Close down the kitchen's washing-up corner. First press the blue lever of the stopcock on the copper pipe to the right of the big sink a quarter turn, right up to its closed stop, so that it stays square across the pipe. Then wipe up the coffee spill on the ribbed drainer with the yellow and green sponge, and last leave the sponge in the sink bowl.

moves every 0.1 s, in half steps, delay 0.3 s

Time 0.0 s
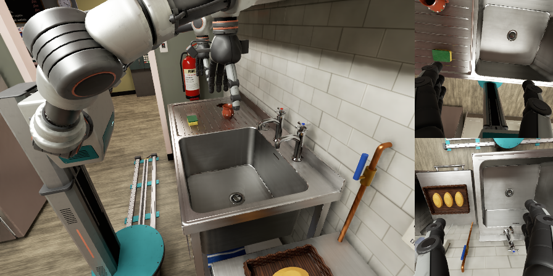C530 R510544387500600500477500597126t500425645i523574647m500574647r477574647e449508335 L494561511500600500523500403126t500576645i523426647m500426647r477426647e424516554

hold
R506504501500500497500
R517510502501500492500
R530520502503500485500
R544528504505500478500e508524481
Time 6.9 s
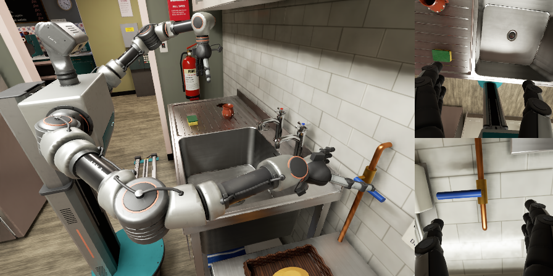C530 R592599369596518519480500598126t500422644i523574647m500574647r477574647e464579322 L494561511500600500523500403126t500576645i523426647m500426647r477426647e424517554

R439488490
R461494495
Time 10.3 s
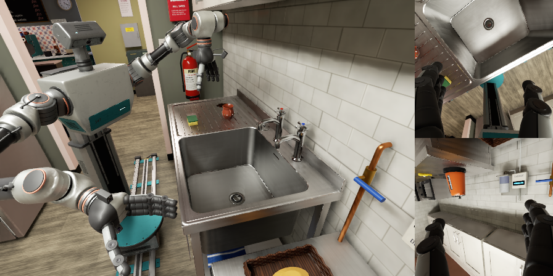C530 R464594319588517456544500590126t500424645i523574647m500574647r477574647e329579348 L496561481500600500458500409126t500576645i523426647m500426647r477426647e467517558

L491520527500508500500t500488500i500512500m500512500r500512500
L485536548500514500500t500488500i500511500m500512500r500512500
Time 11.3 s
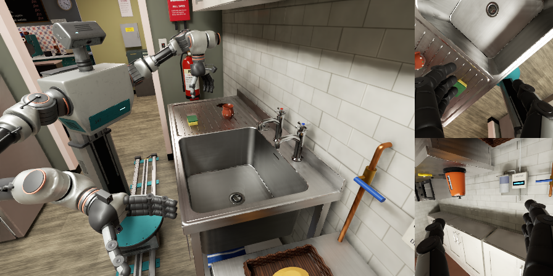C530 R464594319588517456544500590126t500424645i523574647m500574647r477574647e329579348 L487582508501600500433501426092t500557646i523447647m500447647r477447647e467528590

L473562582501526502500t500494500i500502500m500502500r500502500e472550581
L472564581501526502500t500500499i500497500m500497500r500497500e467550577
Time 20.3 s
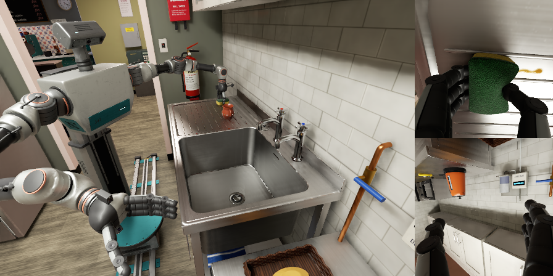C530 R464594319588517456544500590126t500424645i523574647m500574647r477574647e329579348 L524645647500600500520500402037t500532645i523478647m500478647r477478647e445568633

L510502454
L509502457
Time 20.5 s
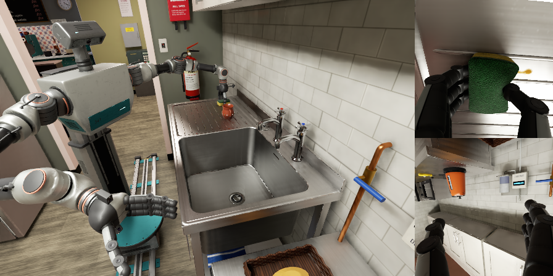C530 R464594319588517456544500590126t500424645i523574647m500574647r477574647e329579348 L526645642500600500520500402039t500534645i523477647m500477647r477477647e445568632

L509502457t500494499m500504499r500504499
L509502460
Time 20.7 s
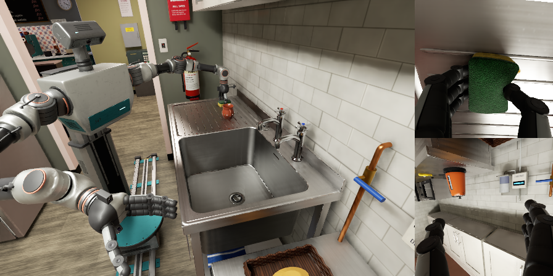C530 R464594319588517456544500590126t500424645i523574647m500574647r477574647e329579348 L527645636500600500520500402041t500535645i523477647m500476647r477476647e446568632

L508502465
L506502475
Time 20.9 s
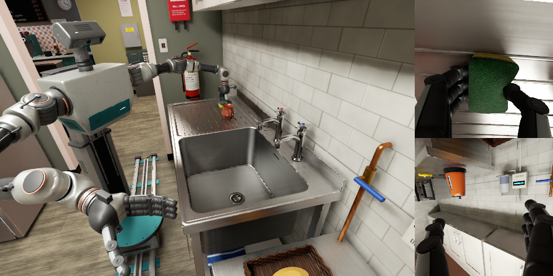C530 R464594319588517456544500590126t500424645i523574647m500574647r477574647e329579348 L528645633500600500520500402041t500535645i523477647m500476647r477476647e447568631

hold
L500502497
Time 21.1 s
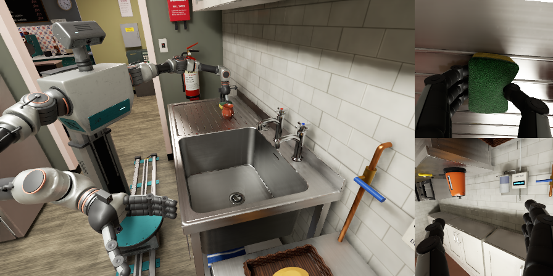C530 R464594319588517456544500590126t500424645i523574647m500574647r477574647e329579348 L528645629500600500520500402041t500535645i523477647m500476647r477477647e448567630

hold
hold
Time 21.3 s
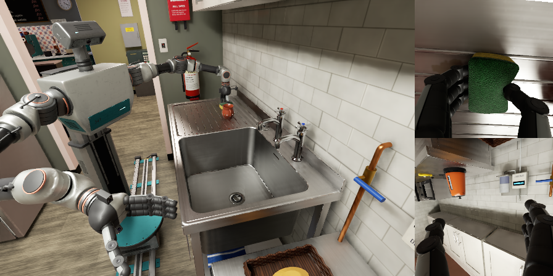C530 R464594319588517456544500590126t500424645i523574647m500574647r477574647e329579348 L529645626500600500520500402041t500535645i523477647m500477647r477477647e448567630

L500492500
L500474500
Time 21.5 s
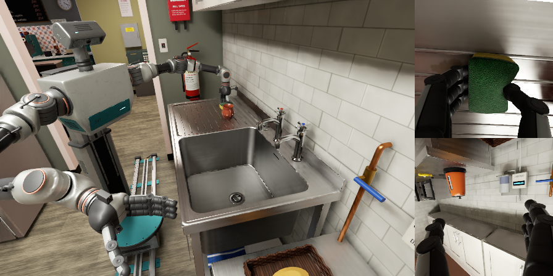C530 R464594319588517456544500590126t500424645i523574647m500574647r477574647e329579348 L529645626500600500520500402041t500535645i523477647m500477647r477477647e448567630

L491454492
L475440479
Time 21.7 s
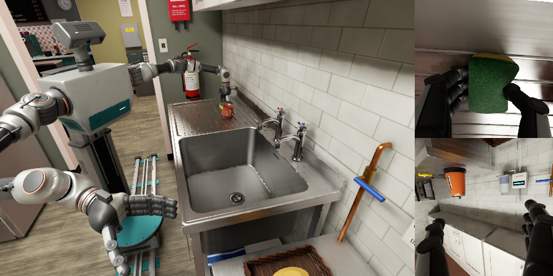C530 R464594319588517456544500590126t500424645i523574647m500574647r477574647e329579348 L529645626500600500520500402041t500535645i523477647m500477647r477477647e448567630

L455446459t500493499
L434466440m500504499r500504499
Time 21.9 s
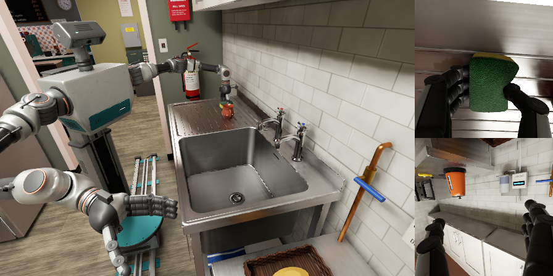C530 R464594319588517456544500590126t500424645i523574647m500574647r477574647e329579348 L529641626500600500520500402041t500535645i523477647m500477647r477477647e448567630

L424482430
L422490427
